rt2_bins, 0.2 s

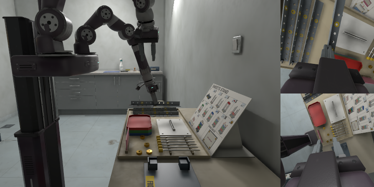R 403 -72 434, 7 39 -92, 98 -18 1, 38. L 468 340 130, 31 -5 -95, 14 -99 9, 2. Base. Camera 371 -900 444, -1 98 -20, 100 0 -1

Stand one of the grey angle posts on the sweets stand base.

0 128 128 128 128 128 128 153 125 104 137 112 139 149 254 128 128 128
